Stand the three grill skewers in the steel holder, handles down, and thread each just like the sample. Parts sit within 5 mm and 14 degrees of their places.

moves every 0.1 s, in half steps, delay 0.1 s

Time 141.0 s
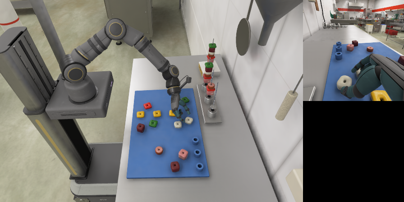C545 R525686409558573464446500416026t513512604i513566605m506537562e452603467

R511524493
hold
hold
hold
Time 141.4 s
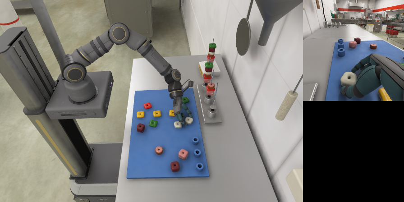C545 R527690408558573464447500415026t513512604i513566605m506537562e455607466

Rt500505500i500495500
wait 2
R501500498t500504500i500495500
Rt499504500i500495500
Ri500495500
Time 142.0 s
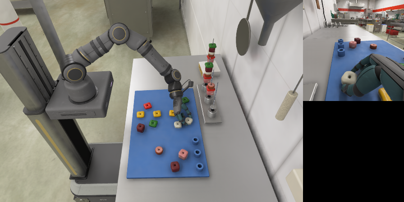C545 R527690408558573464447500415021t513517604i513563605m506537562e455607466

Rt499500500i500498500
Rt500504499i500494499
Rt500508499i501491498m500500497
hold
R500486500i501491498
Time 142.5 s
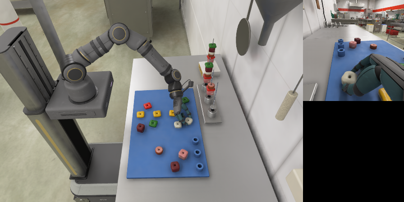C545 R527690408558573464447500415018t513518604i513561606m506537561e455607466

R502460501t500508498m500500497
R508430512500496500500t500506499i500494499e477458502
R518410528500492500500t500504499i500496499m500500497e471450504
R528400544500484500500e465446504
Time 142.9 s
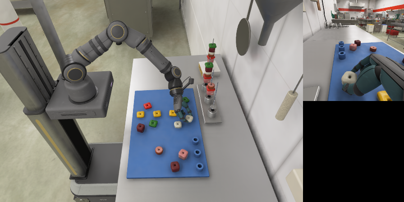C545 R527685408558573464447500415017t513519604i513560605m506537557e453604465

R534398555500476500500e460446500
R538396558500470500500m500500501e457446498
R538398561500466500500e457448495
R538396558500464500500e458452491
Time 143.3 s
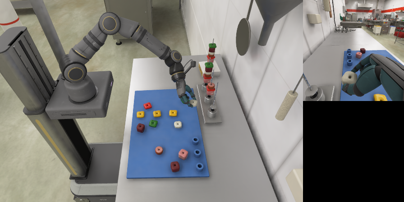C545 R533667418562573472459500409018t513518604i513560605m506537556e447594466

R538398558500464500500
R538398558500464500500
R539398559500462500500
R536406554501466498500
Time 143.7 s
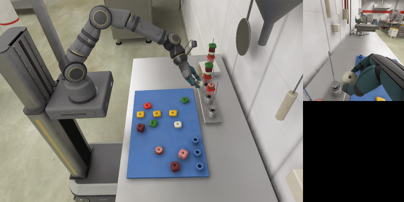C545 R539649429566573486479500402018t513518604i513560605m506537557e440586463

R529422543501472498500
R520446530501480498500
R511470515500488500500
hold
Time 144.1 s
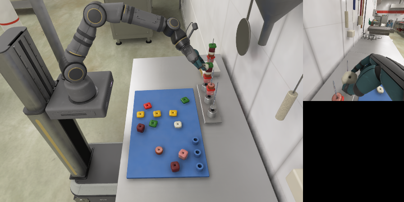C545 R545635438568573498497500400018t513518604i513560605m506537557e436582460

hold
hold
R523504498
R544506498
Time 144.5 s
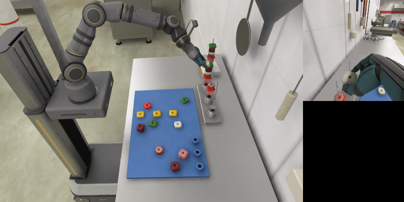C545 R545633438568573500499500400018t513518604i513560605m506537557e436582460

R558512497
R555516497
R535520498t501506499
R517520499i500494500m500500499
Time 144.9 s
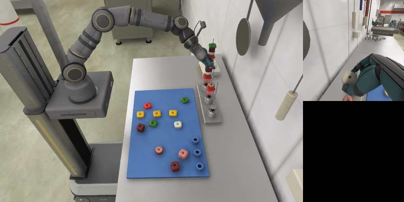C545 R554636438568573500499500400018t513518604i513560605m506537557e443588460

R504524498t501505499i500496500
R500532497
R498556499m500500501e509516518
R498580499
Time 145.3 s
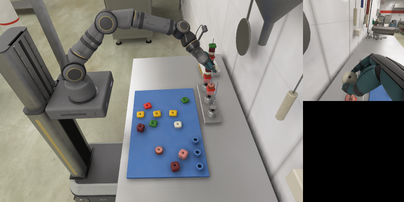C545 R556641438568573500499500400018t513519604i512561606m506537556e445591460

R498600499
R500600500
R500578497
R500548497
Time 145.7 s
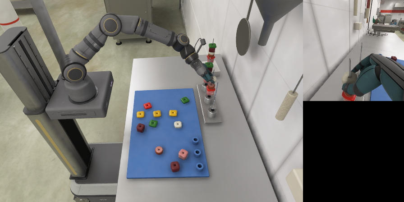C545 R556657438568573500499500400018t513519604i512561606m506537557e448596464

R498520499
R498508499
hold
hold
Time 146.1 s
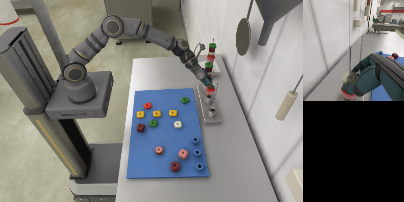C545 R556661438568573500499500400018t514519604i512561606m506537557e450598465

hold
Rt500502500i501498500
Rt499500500i499500500
R501502498t500499500i500501500
Rt500498500i500502500
Rt500498500i500502500
Rt500497500i500503500
R498498499t500497500i500504500m500500501
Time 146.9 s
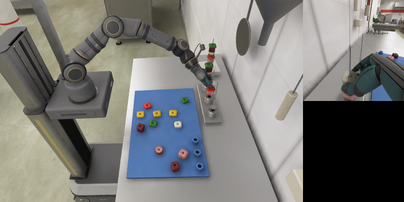C545 R556662438568573500499500400021t513517604i512563606m506537557e450598465

R493498499i500502500m500500503
R471494497m500500504
R448488490t499499500
R446476465m500500502e459452502
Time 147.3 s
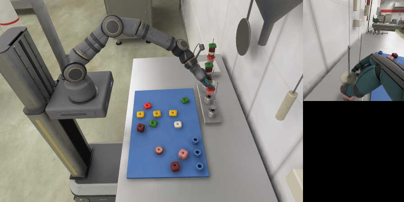C545 R554662438568573500499500400025t513514604i512566606m506537560e449597465

R457466433500498500500e466454484
R480458402500496500500m500500501e481462463
R493454381500494500500e490470447
R496456374500494500500e495476438
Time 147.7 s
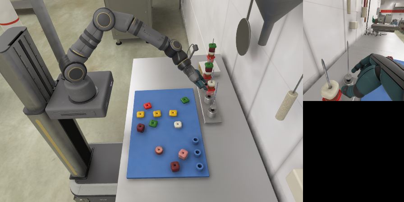C545 R547656429568573501500500400025t513514604i512566606m506537562e443589463

R493460369500494500500e495480435
R485468369500494500500e495482435
R476476367500494500500e492484435
R466486369500492500500e489486436
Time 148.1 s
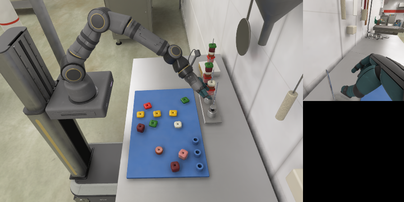C545 R546649407568573503504500400025t513514604i512566606m506537562e442585452

R458496370500492500500
R447510377500492500500
R438522382500494500500
R429534392500494500500
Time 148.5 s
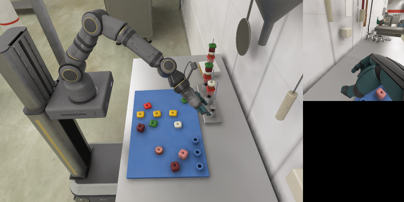C545 R539649384568573506509500400025t513514604i512566606m506537562e440583441

R421546402500492500500
R415556412500492500500
R411562420500494500500
R410568429500494500500e513518472
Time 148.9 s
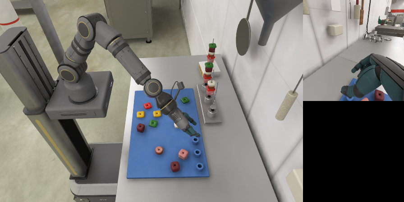C545 R525656366567573509513500401025t513514604i512566606m506537562e438583432

R408572435500494500500e516522466
R406576441500494500500e518528460
R406576444500496500500e518532457
R418568454500496500500
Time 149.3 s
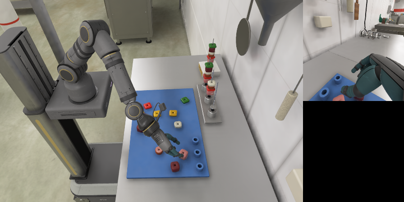C545 R509668354567573512517500402025t513514604i512566606m506537562e441587427

R434554463
R461532478500498500500
hold
hold
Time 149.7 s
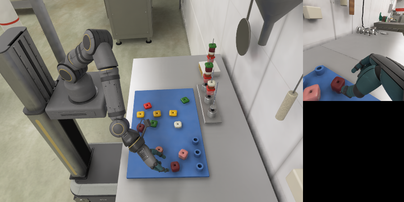C545 R497678347567573513519500402025t513514604i512566606m506537562e443592420

R500500500
hold
R503502500
R517510504500498500500
R535522508
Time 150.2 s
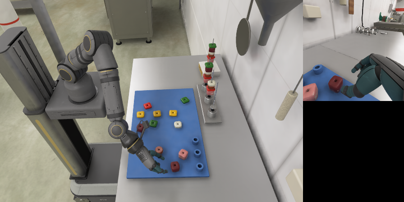C545 R497679347567573513519500402025t513514604i512566606m506537562e443592420

R546534510500496500500
R546540510
R538540508
R525536505500498500500
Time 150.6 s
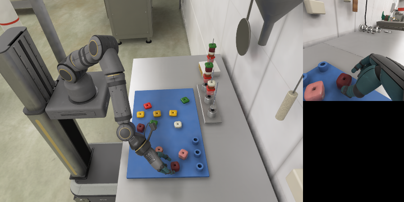C545 R504685349567573515521500402025t513514604i512566606m506537562e447597420

R512524502
hold
hold
hold
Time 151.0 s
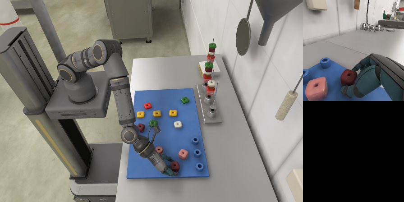C545 R506689349566573515522501402025t513514604i512566606m506537562e450601419

Rt500503500i500496500
Rt500505500i500494500
Ri500493500
Rt500504500i500493500
Rt500504500i500493500
Rt500502500i501496499
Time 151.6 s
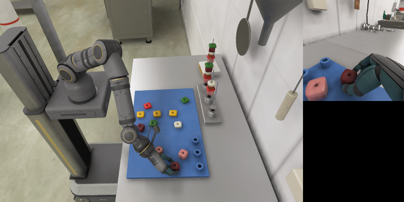C545 R506689349566573515522500402018t513517604i512560606m506537562e450601419

Rt500506499i501493498m500500499
Rt501509498i502492497m500500497
R502494501i501492498
R504468501t501510498i501491498m500500497
